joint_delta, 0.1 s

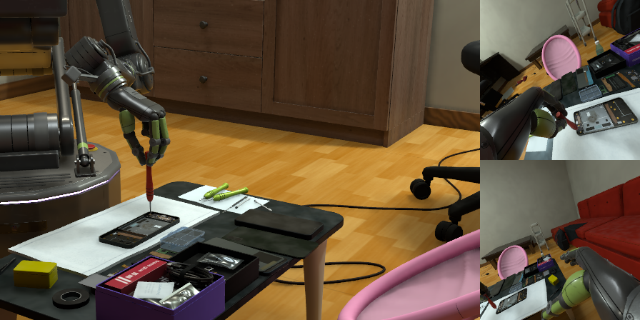R joints 30 38 -24 82 101 -42 1, 579 -169 519, 6 86 -50, 97 6 22, 96, tips 15 -12 123, 21 106 124, 4 106 125, -13 107 122, -28 104 102. L joints 20 11 -22 97 -27 -96 74, 515 256 392, 15 9 -99, -51 -85 -15, 0, tips 14 -40 124, 24 -56 126, 6 -54 125, -11 -43 56, -22 -42 51. Torso joints 14. Camera 1878 70 796, -93 25 -28, 26 97 2

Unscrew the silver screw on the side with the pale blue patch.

L538445513428434436578499t501492498i499507498m500503498r500500500l500500500
